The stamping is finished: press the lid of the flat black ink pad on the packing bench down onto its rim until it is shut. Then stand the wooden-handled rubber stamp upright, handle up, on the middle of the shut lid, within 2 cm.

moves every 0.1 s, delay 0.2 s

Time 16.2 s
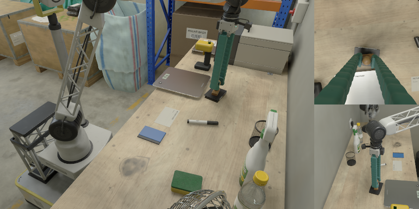C538 R579655483500600500437500422036e451547476

hold
R500498500500500500534
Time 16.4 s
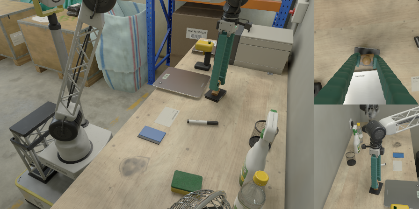C538 R579655483500600500437500422046e451547476

R500490500
R499480500
R499467499
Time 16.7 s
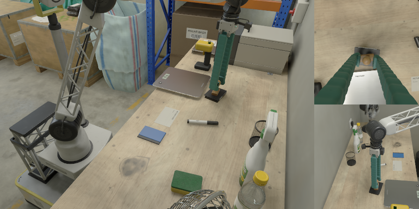C538 R579654483500600500437500422046e451547476

R500458499
R500455500
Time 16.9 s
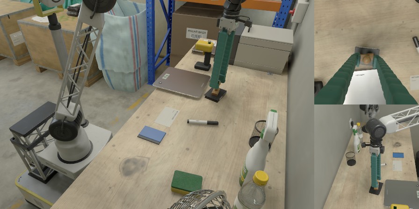C538 R579651483500600500437500422046e450547476

R500457500
R500465500
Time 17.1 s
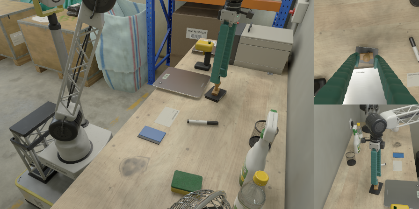C538 R579644483500600500437500422053e450547476

R500476500
R500489500
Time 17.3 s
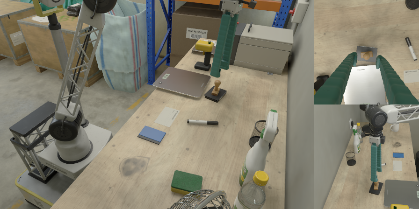C538 R579632483500600500437500422075e451547476

hold
R500500500
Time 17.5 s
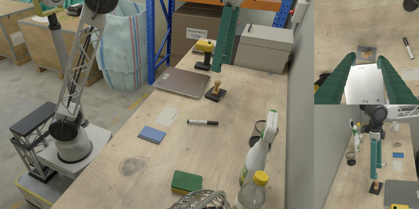C538 R579627483500600500437500422080e452548476

hold
hold
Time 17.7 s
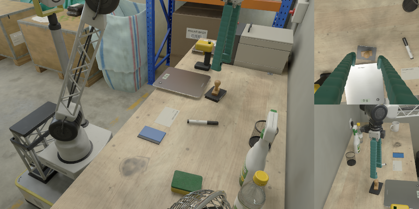C538 R579626483500600500437500422080e453548476

hold
hold
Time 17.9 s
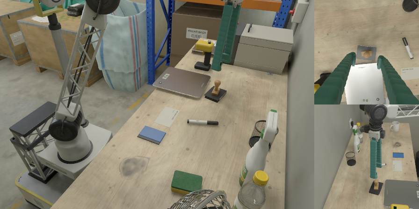C538 R579626483500600500437500422080e453548476

hold
hold
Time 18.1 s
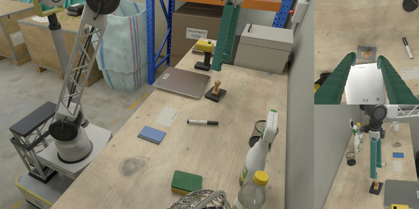C538 R579626483500600500437500422080e453548476

hold
hold
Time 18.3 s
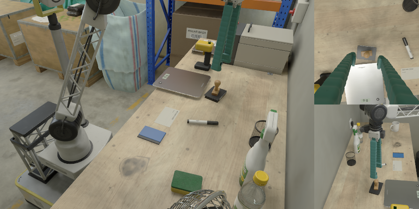C538 R579626483500600500437500422080e454548476

hold
hold
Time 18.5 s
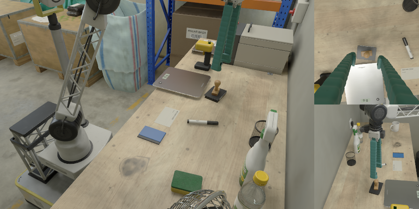C538 R579626483500600500437500422080e454548476

done
